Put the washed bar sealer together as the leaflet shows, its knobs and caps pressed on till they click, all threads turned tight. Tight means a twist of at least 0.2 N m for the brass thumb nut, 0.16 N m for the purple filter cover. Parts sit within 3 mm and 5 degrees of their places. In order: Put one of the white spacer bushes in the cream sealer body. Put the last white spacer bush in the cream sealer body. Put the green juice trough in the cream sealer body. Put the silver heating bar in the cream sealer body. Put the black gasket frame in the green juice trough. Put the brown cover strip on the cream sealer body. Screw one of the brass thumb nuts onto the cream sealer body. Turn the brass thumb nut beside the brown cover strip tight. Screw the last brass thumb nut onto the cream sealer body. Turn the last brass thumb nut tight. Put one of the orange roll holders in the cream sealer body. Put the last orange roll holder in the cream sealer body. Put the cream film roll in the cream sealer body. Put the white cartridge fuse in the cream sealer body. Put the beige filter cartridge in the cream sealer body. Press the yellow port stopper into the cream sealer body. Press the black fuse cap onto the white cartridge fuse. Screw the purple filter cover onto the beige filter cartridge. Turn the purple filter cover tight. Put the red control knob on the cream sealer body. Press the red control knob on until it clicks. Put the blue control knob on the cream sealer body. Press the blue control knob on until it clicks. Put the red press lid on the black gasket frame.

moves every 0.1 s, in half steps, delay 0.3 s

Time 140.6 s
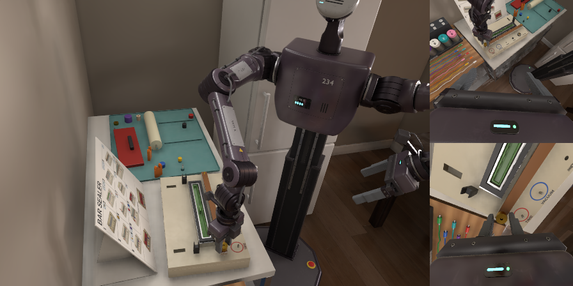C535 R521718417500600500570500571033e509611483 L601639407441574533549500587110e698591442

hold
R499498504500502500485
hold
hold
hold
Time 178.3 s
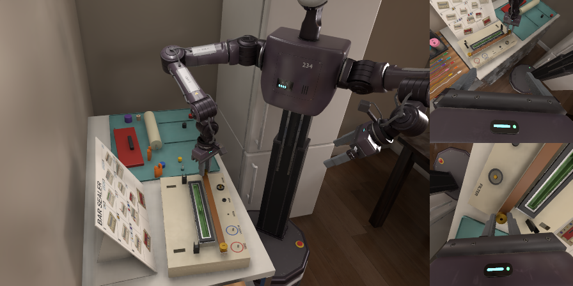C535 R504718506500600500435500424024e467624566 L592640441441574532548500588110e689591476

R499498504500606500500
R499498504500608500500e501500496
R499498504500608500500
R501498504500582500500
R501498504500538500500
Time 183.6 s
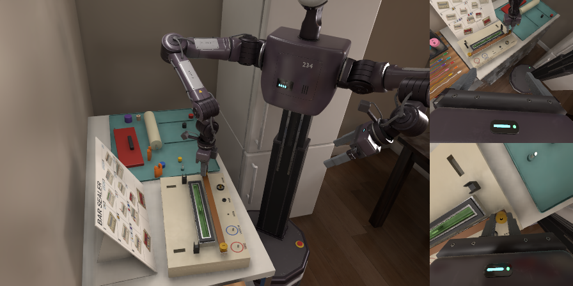C535 R503718507500600500529500596025e468610560 L592640441441574532548500588110e689591476

R500498502500606500500
R500498502500606500500
R500498502500606500500e500508498
R500498502500606500500
R500498502500608500500
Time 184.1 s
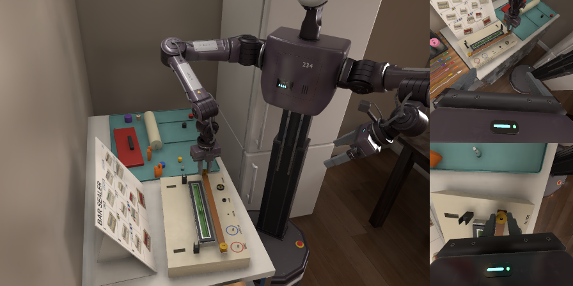C535 R503718507500600500595500530025e468615562 L592640441441574532548500588110e689591476

R500498502500608500500
R500498502500606500500e500508500
R500498502500606500500
R500498502500606500500
R500498502500606500500
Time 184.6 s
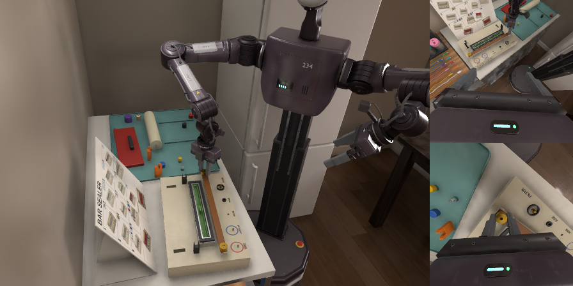C535 R503718507500600500575500434025e467619564 L592640441441574532548500588110e689591476

R500498502500606500500e500506500
R500498502500606502500
R500498502500606502500
R500498502498608500500
R500498502498608500500e502508498
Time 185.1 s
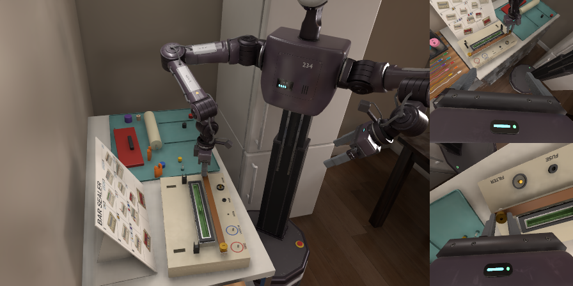C535 R503718507500600500484500401025e467621565 L592640441441574532548500588110e689591476

R500498502500606500500
R500498502500606500500
R500498502500606500500
R500498502500606500500e500506500
R500498502500606500500
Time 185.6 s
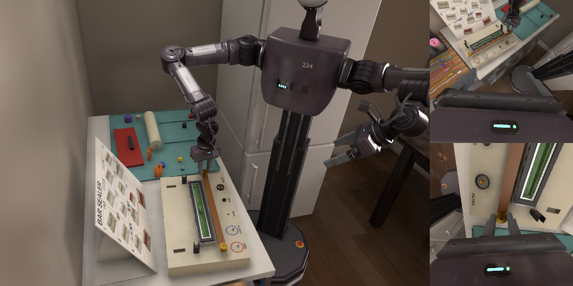C535 R503718506500600500412500453025e467624566 L592640441441574532548500588110e689591476

R500498502500606500500
R500498502500600500500
R500498502500562500500
hold
hold
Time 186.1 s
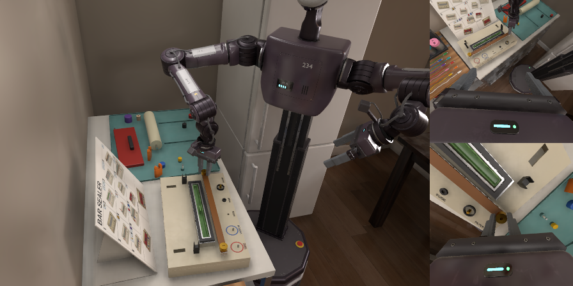C535 R503718506500600500419500558025e468627567 L592640441441574532548500588110e689591476

R500498502500500502500
hold
R500498502500500500500
hold
hold
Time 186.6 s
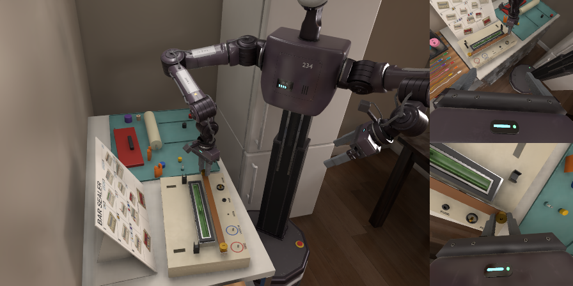C535 R503718506500600500431500572025e468628567 L592640441441574532548500588110e689591476

R500498502500500500510
R500498502500500500508
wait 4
R502500502500492500500
R502500502500452500500e500490492
R502500502500408500500
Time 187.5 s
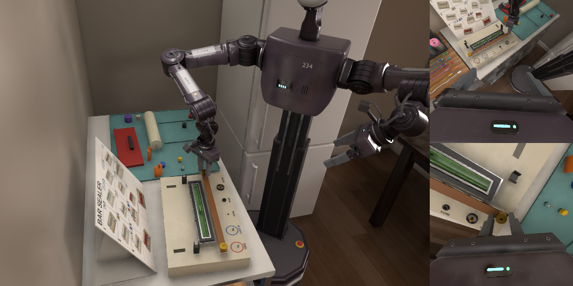C535 R503718506500600500431500572033e468628567 L592640441441574532548500588110e689591476

R500498502500390500500
R500498502500386500500
R499500504500386500500e499488494
R501500504500386500500
R502498502500386500500
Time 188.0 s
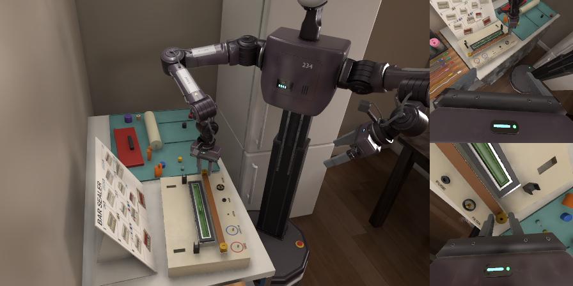C535 R503718506500600500405500532033e467626566 L592640441441574532548500588110e689591476

R502498502500386500500
R500498502498386500500e502486490
R500500502498386500500
R500498502500386502500
R500498502500386502500
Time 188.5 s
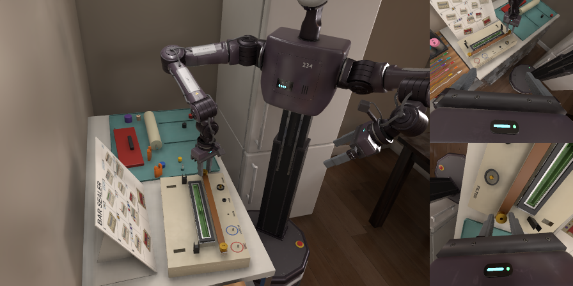C535 R503718506500600500436500424033e467623565 L592640441441574532548500588110e689591476

R500498502500386500500e502486488
R501500504500388500500
R502498502500386500500
R500500502500386500500
R500498502500386500500e502486490
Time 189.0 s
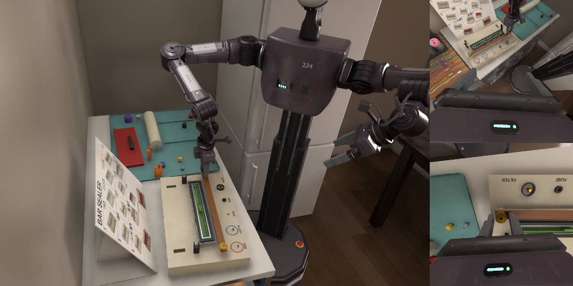C535 R503718506500600500538500408033e467620564 L592640441441574532548500588110e689591476

R499498504500386500500
R502498502500386500500
R502500502500386500500e502486488
R500500502500386500500
R500498502500386500500
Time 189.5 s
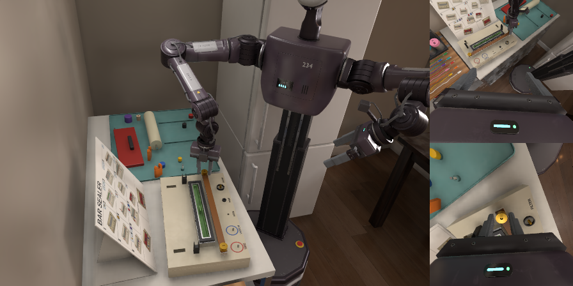C535 R503718506500600500600500491033e467616563 L592640441441574532548500588110e689591476

R502498502500386500500
R502500502500394500500e502482490
R500500502500434500500 Le495502495
hold
hold
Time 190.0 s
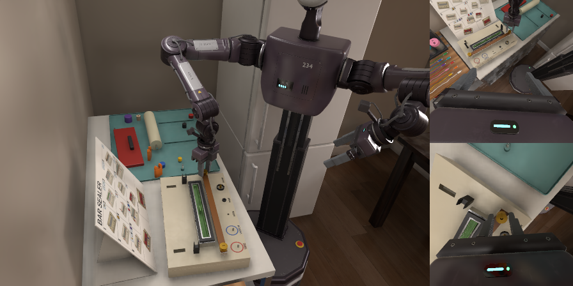C535 R503718506500600500554500584033e468613561 L592640441441574532548500588110e689591476

hold
R500498502500500500485
hold
hold
hold
hold
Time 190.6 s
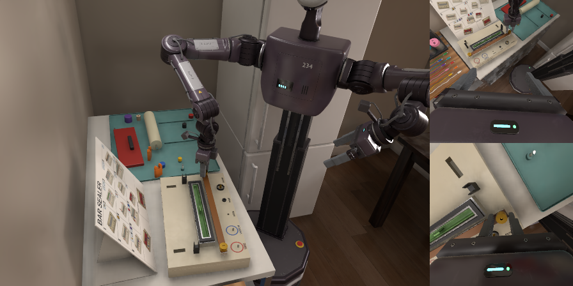C535 R503718506500600500527500596033e468612560 L592640441441574532548500588110e689591476

hold
R500498502498508500500
R500500502498548500493e500502500
R500500502500592500504
R500500502500612500500
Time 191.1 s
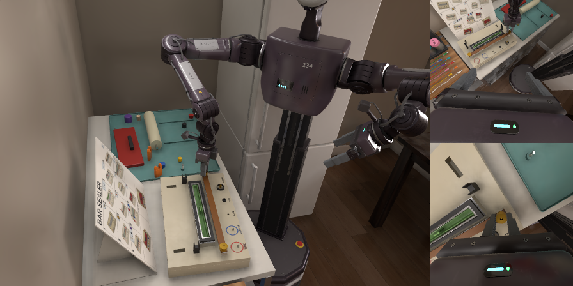C535 R503718507500600500527500596023e468612560 L592640441441574532548500588110e689591476

R500500502500614500500
R500500502500614500500e497514504
R500500502500614500500
R500500502500614500500
R500500502500614500500e500510500
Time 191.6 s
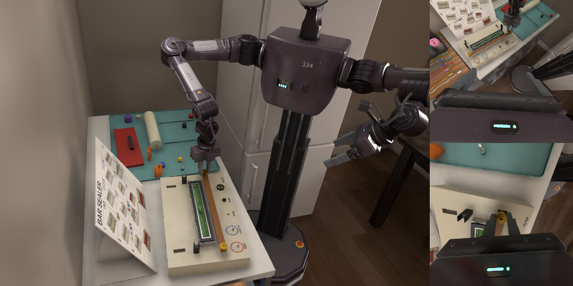C535 R503718507500600500593500538023e468615562 L592640441441574532548500588110e689591476

R500500502500616500500
R500500502500616500500
R500500502500614500500
R500500502500614500500e500510502
R500500502500614500500
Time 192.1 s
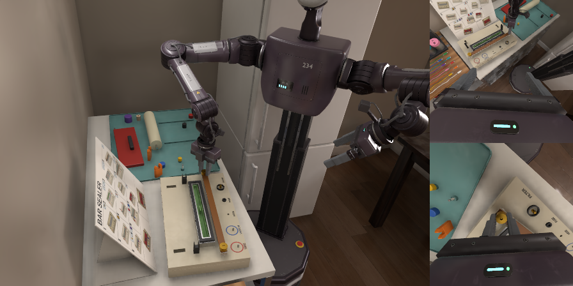C535 R503718507500600500575500434023e467618563 L592640441441574532548500588110e689591476

R500500502500614500500
R500500502500614502500e500510500
R500500502500614502500
R500500502500614500500
R500500502498616500500e502508498
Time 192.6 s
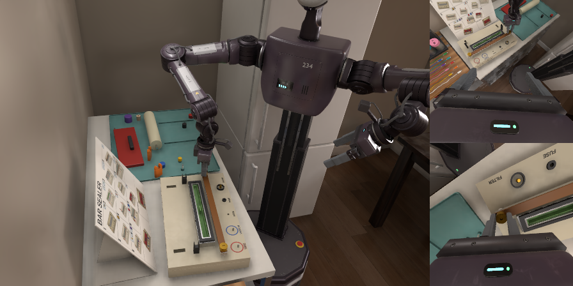C535 R503718507500600500477500403023e467622565 L592640441441574532548500588110e689591476

R500500502498616500500
R500500502500614500500
R500500502500614500500
R500500502500614500500e500508502
R500500502498614500500
